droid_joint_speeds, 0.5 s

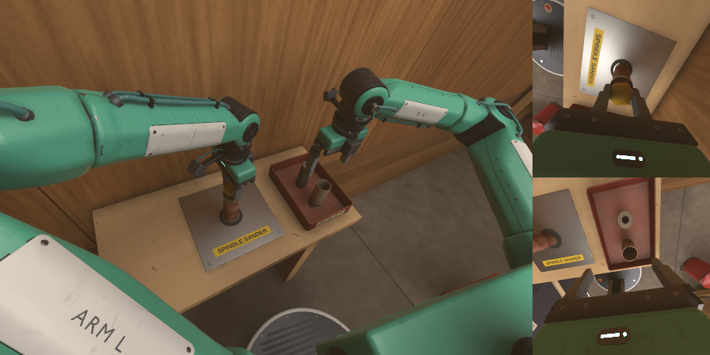R joints 98 24 -79 108 -79 101 -106, 493 -36 197, 1 0 -100, 20 -98 0, 110. L joints -43 143 43 116 119 -64 165, 507 210 143, 0 0 -100, 95 32 0, 38. Torso joints 534. Base. Camera 161 296 638, 57 -28 -77, -29 -95 13

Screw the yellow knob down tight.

[0.00, 0.00, 0.00, 0.00, 0.00, 0.00, 0.00, 0.00, -0.12, -0.10, 0.17, 0.00, -0.11, -0.13, -1.09, 0.74, 0.000, 0.000, 0.000, 0.000]
